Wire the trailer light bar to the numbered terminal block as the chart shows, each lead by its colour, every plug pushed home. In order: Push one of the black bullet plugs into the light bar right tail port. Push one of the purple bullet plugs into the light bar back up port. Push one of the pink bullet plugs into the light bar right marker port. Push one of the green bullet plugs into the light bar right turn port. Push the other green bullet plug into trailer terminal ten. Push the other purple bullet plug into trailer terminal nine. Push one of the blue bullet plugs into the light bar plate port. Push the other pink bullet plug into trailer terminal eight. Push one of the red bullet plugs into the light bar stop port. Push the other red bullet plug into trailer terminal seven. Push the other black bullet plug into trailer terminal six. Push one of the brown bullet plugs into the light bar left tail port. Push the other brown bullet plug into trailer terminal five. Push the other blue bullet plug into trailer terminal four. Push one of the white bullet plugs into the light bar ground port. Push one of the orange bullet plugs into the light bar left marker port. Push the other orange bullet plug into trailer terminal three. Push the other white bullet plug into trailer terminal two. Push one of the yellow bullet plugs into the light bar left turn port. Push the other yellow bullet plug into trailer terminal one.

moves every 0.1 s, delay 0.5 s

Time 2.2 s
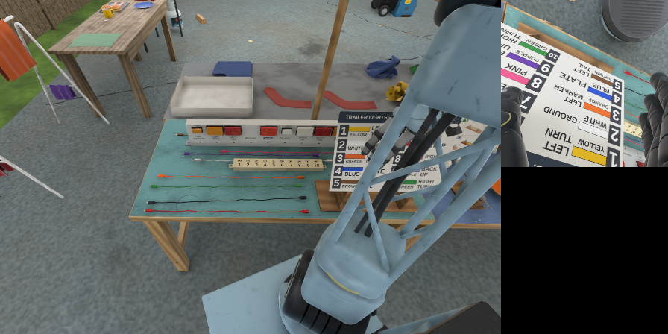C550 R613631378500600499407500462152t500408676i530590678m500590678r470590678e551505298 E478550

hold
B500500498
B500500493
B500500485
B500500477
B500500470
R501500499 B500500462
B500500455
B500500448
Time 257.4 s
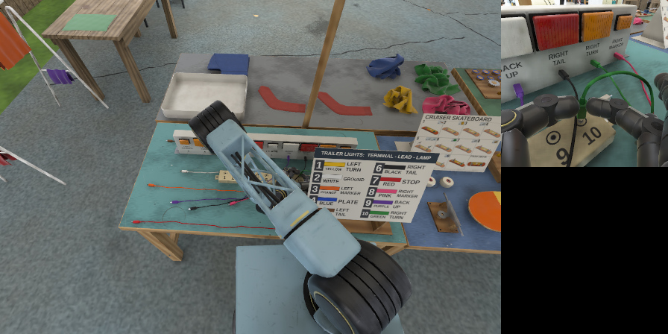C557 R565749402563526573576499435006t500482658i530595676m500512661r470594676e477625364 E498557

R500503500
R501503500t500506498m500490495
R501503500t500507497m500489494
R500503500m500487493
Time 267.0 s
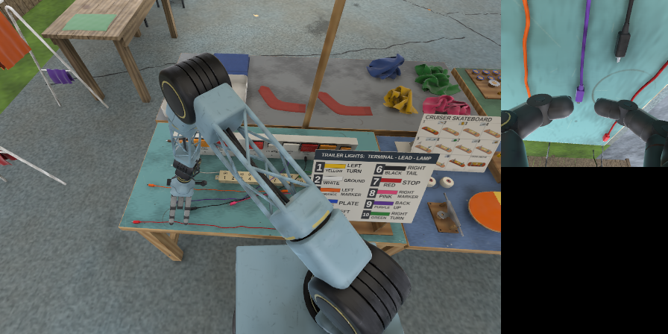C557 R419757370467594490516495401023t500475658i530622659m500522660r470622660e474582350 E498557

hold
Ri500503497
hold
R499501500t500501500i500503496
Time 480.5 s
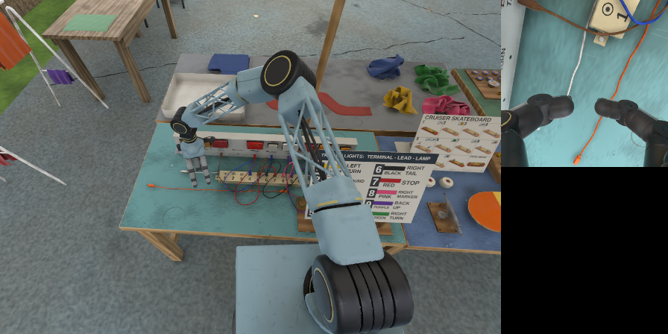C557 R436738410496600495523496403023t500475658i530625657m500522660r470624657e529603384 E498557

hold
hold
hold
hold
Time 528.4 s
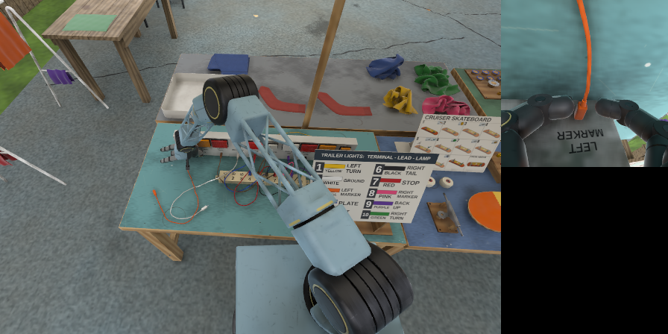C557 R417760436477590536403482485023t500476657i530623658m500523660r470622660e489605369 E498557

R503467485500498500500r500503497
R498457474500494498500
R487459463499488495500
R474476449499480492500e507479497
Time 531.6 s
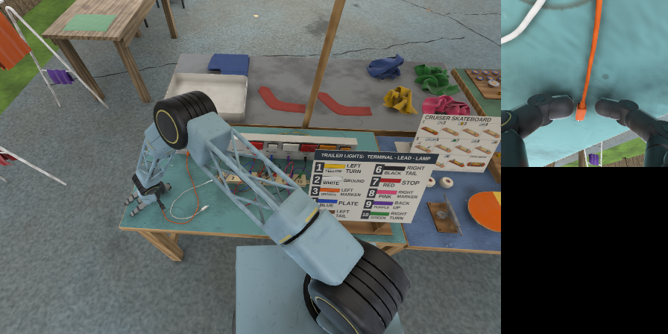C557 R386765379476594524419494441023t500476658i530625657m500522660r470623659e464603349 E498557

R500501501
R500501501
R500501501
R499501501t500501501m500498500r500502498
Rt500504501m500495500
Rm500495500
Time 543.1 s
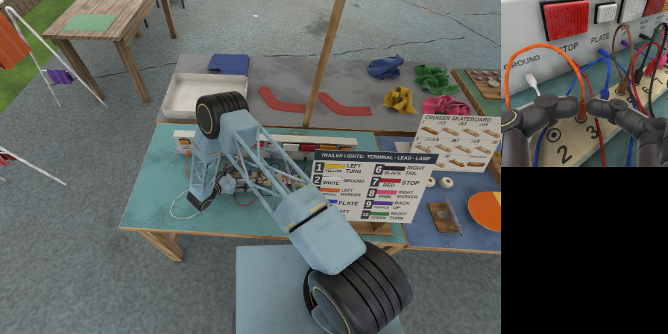C557 R492751407561535571575501434009t500481658i530611668m500513659r470611668e483616367 E498557

R487490485r500505496
R479480475498504501500i500501498
R475471470496511504500i500501499e501474497
R475470471493521508500i500503497e512473504
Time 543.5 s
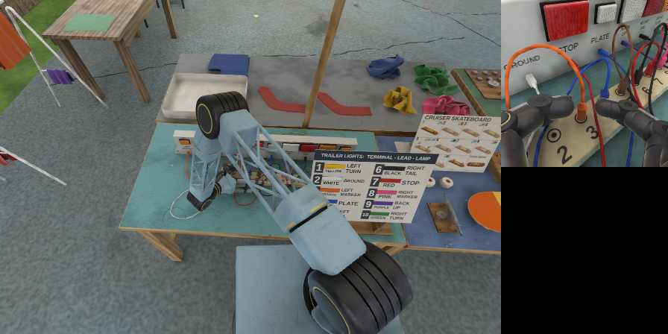C557 R492751407561535571575501434023t500476658i530621661m500522660r470622660e483616367 E498557

R480479473490531512500i500503497e524479512
R484489476489537515500i500504496e532490518
R487495479491540517500e539496522
R490498481493540519500e543498523
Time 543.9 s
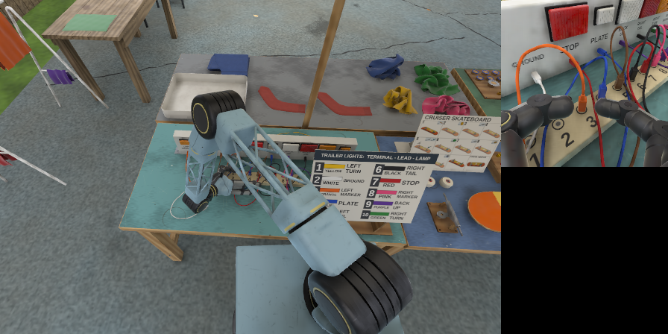C557 R487748401562536570575501434023t500475657i530623658m500522660r470624658e481613365 E498557

R492500481495540520500e548496523
R492501482498539521500e553494522
R492501483500540521500
R492501484503540520500
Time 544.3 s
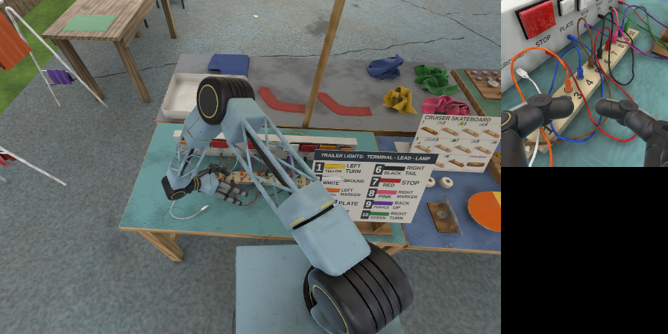C557 R479739389575553539546501411023t500475657i530622660m500522660r470625657e488604368 E498557

R492502484505540520500
R490502484508539519500
R490501485510539518500e546476504
R488501485512538516500e536475500
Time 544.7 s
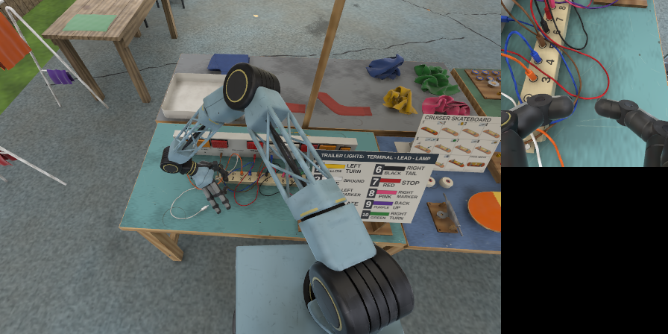C557 R474739380568574496494500400023t500475657i530622660m500522660r470625657e505603377 E498557

R488501486513536514500e521471495
R488502487513533511500e502467489
R488501490512528509500e486466485
R488502491511524507500
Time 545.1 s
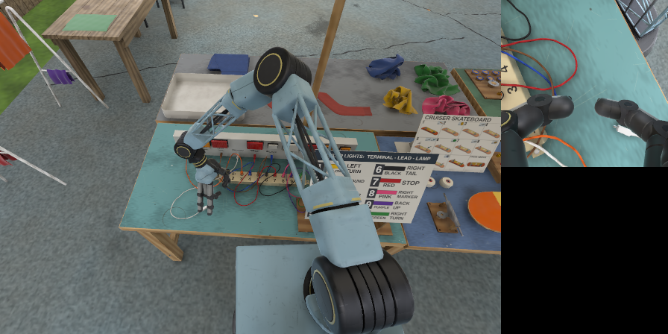C557 R470740373537589474444500417023t500475657i530622660m500522660r470625657e525596381 E498557

R489501493511522505500
R489501493510520503500
R490500494509517502500e454476472
R491500495508515502500e460483475
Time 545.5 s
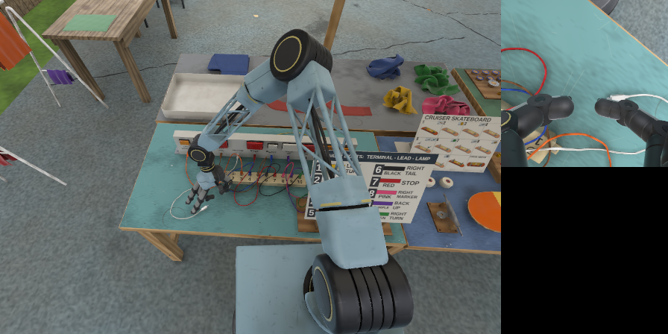C557 R464741367509598480411499454023t500475657i530622660m500522660r470625657e531584379 E498557

R492501496507514501500e461486475
R491501496507514501500e454487469
R489501495508514500500e448488463
R488500494508515499500e448491461
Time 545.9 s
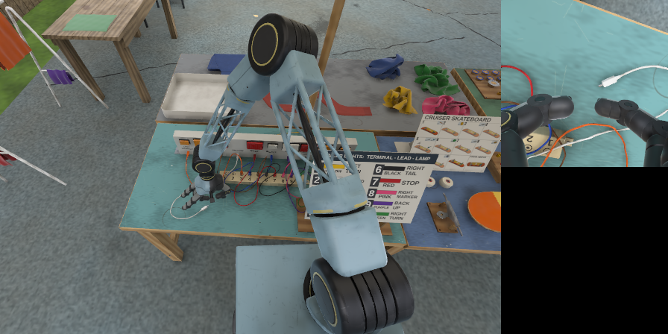C557 R459742365498600494401497483023t500475657i530622660m500522660r470625657e517572370 E498557

R487500495509516498500e454495464
R487501495509517498500
R486502495509517498500
R479503493512522496500
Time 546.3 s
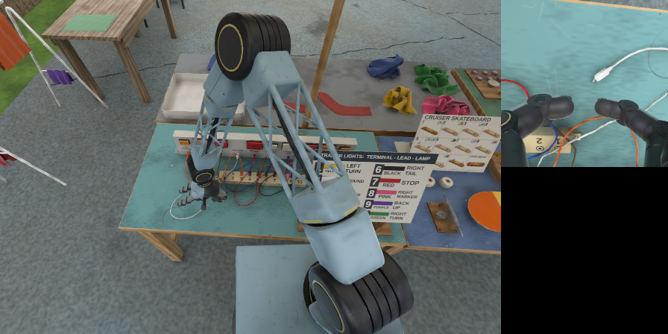C557 R456743363496600505400496504023t500475657i530622660m500522660r470625657e500566360 E498557

R469504490514529494500
R472504488512525494500
R485502493
hold
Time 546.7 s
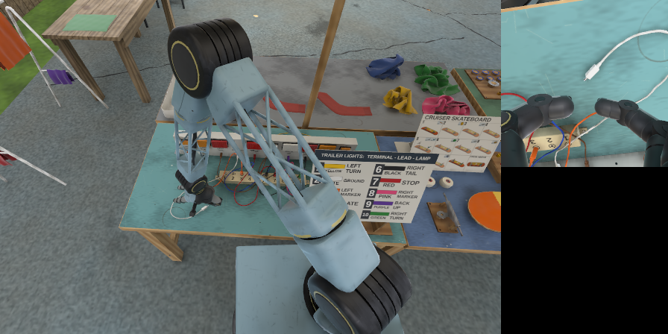C557 R451743361500599516403496525023t500475657i530622660m500522660r470625657e483563346 E498557

hold
R501500499500500500500
R500506499
R502521499500501500500
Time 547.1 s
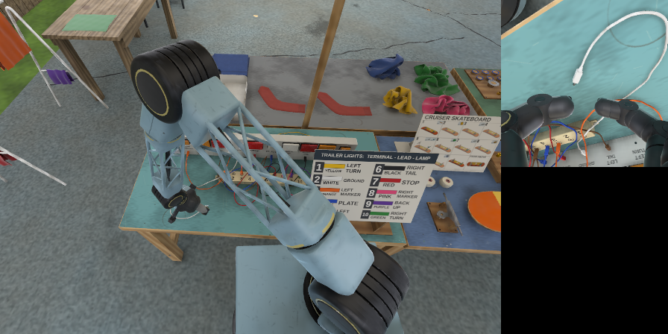C557 R442744358514595529417495555023t500475657i530622660m500522660r470625657e469569337 E498557

R504536500500502500500e485531505
R503544499500502500500e483538505
R503541501500502500500e485536504
R505530504e490527503
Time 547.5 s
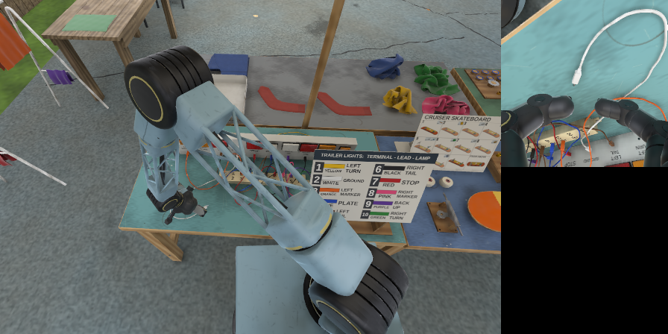C557 R441744358516594531418495557023t500475657i530622660m500522660r470625657e467569336 E498557

R506517506e496515503
R503507504e499506502
Re500502501
Ri500502498
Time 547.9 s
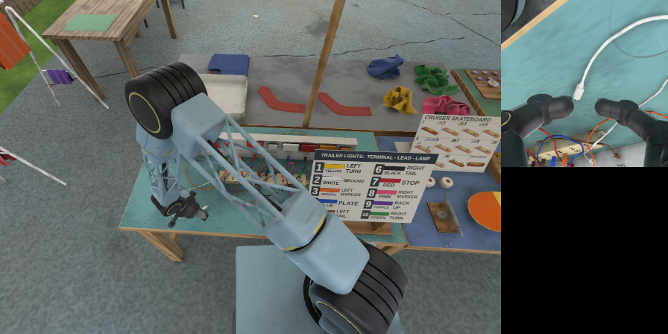C557 R442756358517594530420495559023t500475657i530622660m500522660r470625657e463580337 E498557

R501500500i500504496
hold
Ri500506495
Ri500505496
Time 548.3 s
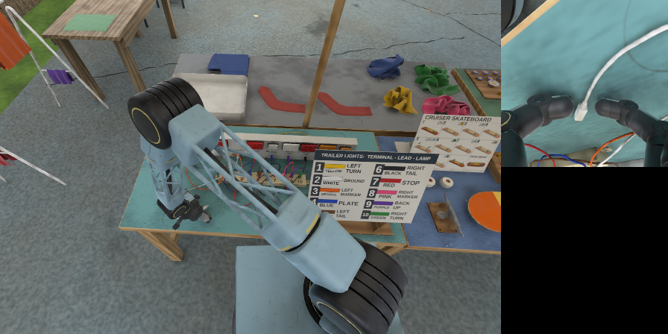C557 R444765359517594530420495560023t500475657i530622659m500522660r470625657e460588339 E498557

R501501501i500502498
R501502501
R501502501
R501502501t500500501i500502498
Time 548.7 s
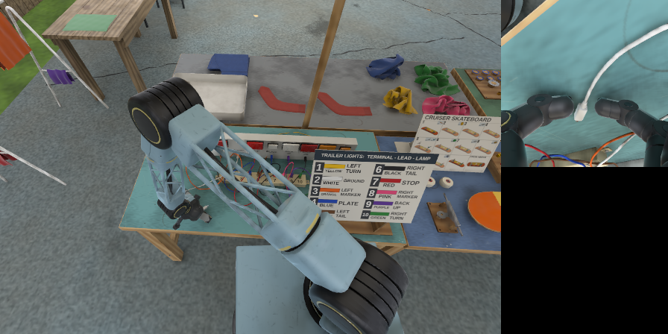C557 R444765360517594530420495560023t500475657i530622659m500522660r470625657e460588339 E498557

R501503501i500502498
Rt500502501m500497500
Rt500504501m500495500
Rm500495500
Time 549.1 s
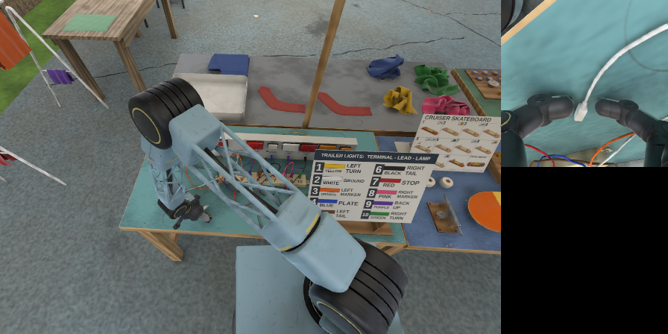C557 R444765360517594530420495560023t500476657i530623658m500522660r470625657e460588339 E498557

Rt500503501m500495500
Rt500502501m500495500
Rt500502501m500495500
Rt500503501m500495500
Rt500503501m500495500
Rt500503501m500495500
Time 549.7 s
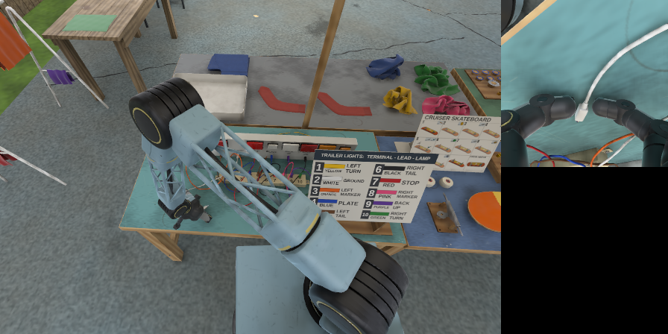C557 R444766360517594530420495560016t500479657i530623658m500518660r470625657e460588339 E498557

Rt500503501m500495500
Rt500501500i500501499m500496498
R501503501t500504498i500498502m500491494r500496503
Rt500508495i500494505m500486490r500493506
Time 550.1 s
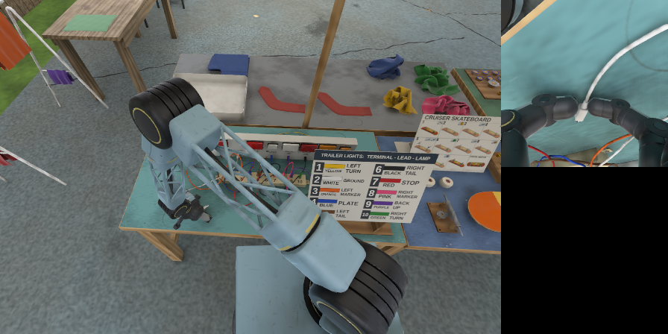C557 R444766360517594530420495560009t500481657i530623658m500513660r470625657e460588339 E498557

R501503501i500491507m500485490r500493506
Rt500509496i500490508m500484491r500492506
Ri500492506r500492506
Ri500492506r500492506
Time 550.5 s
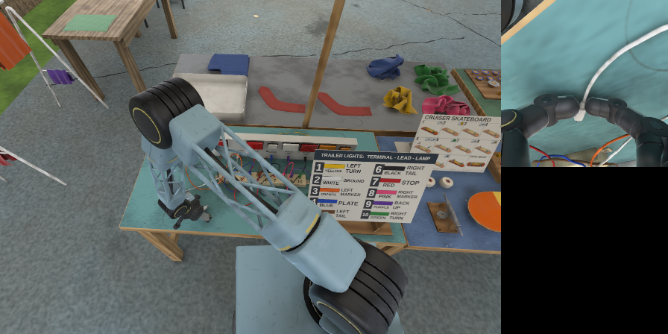C557 R444765360517594530420495560005t500482658i530623659m500510661r470625657e460588339 E498557

Rm500484490r500492505
Ri500492506r500492505
R500500500500500500500r500493504
R500491500500500499500r500492504
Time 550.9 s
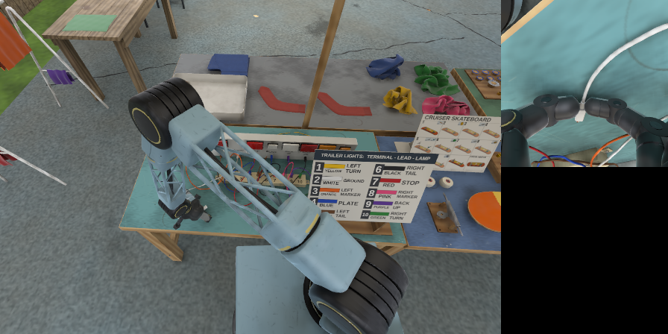C557 R444765360516594530420494560005t500482657i530620661m500510660r470617663e460588339 E498557

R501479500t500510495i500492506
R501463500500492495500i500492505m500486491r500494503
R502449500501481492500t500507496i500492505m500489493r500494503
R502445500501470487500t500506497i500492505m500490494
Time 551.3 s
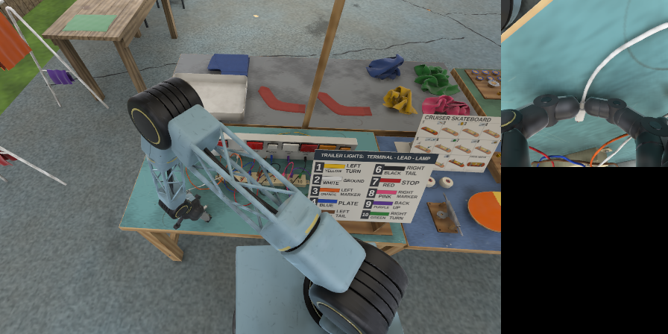C557 R444765360516594530420494560004t500482657i530619662m500510661r470607670e460588339 E498557

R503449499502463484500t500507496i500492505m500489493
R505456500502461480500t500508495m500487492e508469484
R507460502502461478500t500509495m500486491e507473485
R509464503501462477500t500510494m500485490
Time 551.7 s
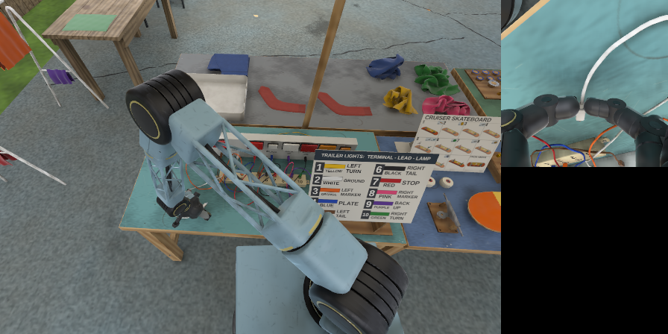C557 R444758360516594531418495557004t500482658i530610668m500509661r470599674e462581337 E498557

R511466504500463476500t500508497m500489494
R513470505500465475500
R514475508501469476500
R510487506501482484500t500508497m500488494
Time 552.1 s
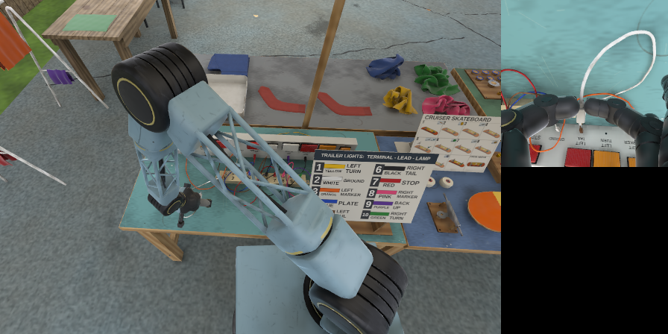C557 R445737360517589541402512514004t500482658i530601674m500509661r470595677e466564330 E498557

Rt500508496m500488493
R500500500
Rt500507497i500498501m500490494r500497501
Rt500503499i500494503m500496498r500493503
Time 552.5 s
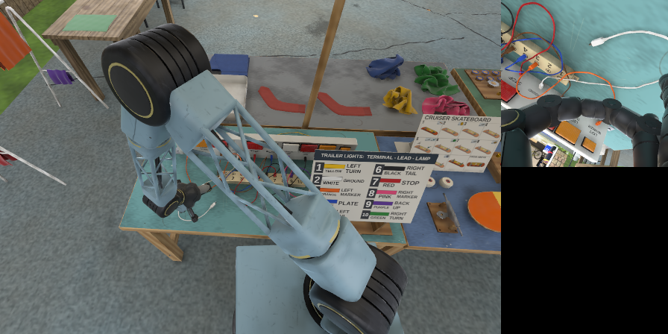C557 R449723362520583551417542465000t500486656i530600675m500504658r470595677e469555325 E498557

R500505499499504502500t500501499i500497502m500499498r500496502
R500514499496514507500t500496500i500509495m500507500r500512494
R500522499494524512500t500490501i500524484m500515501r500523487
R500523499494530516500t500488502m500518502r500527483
